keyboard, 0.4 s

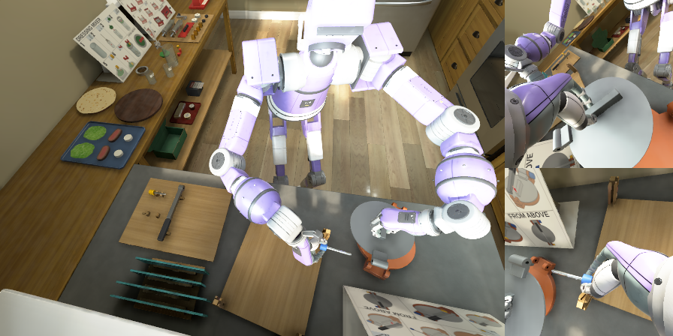R 168 785 212, 71 60 36, -21 67 -71, 7, tips 16 32 124, 15 63 125, 6 45 62, -10 43 55. L 355 753 255, -4 100 -4, 91 2 -41, 10, tips 16 -33 124, 21 -59 126, 4 -58 125, -12 -58 121. Base. Camera 1654, -6 83 55, 100 7 0

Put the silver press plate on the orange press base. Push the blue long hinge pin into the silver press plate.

R> d46 f32 w1 i12 e8 l3 x7 L> d37 f31 s7 e9 x10
